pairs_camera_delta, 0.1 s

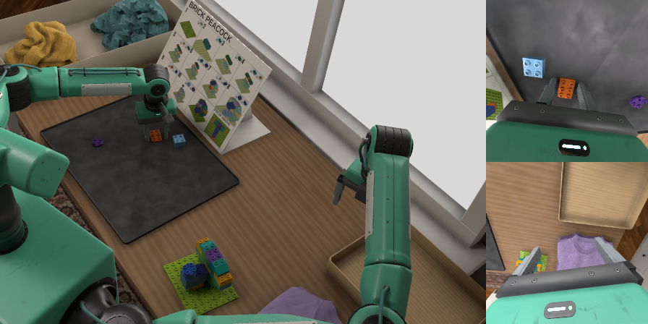R 257 110 1236, -10 68 72, 81 48 -34, 110. L -259 -80 1696, -10 68 73, -95 15 -27, 43. Camera 1225, 10 -68 -73

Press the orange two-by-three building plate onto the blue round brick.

R: position x=+0 y=+0 z=+0 | L: position x=-1 y=+3 z=+3 rotation rx=+0.0 ry=+0.0 rz=-0.1
